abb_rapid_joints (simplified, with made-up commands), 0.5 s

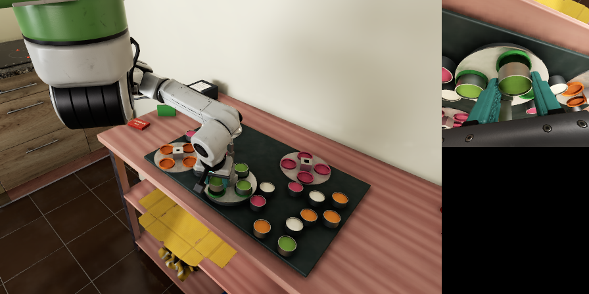R joints -57 74 115 138 -41 -96 -117, 620 -5 86, 32 20 -93, -53 85 0, 46. Torso joints 522. Base. Camera 165 -449 684, 58 55 -59, 70 -71 2
MoveAbsJ [-57.0,74.1,114.8,137.9,-41.4,-96.3,-116.8], v10, fine, tool0;
g_MoveTo 46.1;
Set_torso [521.7];
Set_base [0.0,0.0,0.0];

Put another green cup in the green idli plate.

MoveAbsJ [-57.3,73.0,116.7,136.5,-39.3,-95.2,-116.4], v30, fine, tool0;
g_MoveTo 40.3;
Set_base [0.0,0.1,0.0];
